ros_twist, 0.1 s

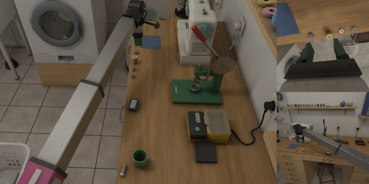R 1050 -394 1038, 0 -4 -100, -100 0 0, 60. Camera -156 -460 1847, 71 4 -70, 5 -100 -1

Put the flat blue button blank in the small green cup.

twist: {linear: {x: 0.146, y: 0.046, z: -0.170}, angular: {x: 0.13, y: -0.04, z: 0.00}}
gripper: {position: 0.060}
